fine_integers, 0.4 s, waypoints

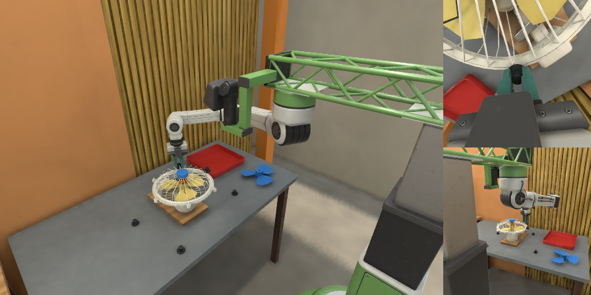R 849 140 172, 0 0 -100, 50 87 0, 19. Base. Camera -91 765 873, 62 -62 -48, -71 -71 -1
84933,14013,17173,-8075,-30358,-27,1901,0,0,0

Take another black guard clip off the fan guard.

84956,13917,19130,-8069,-30362,-20,38,8,-4,-3
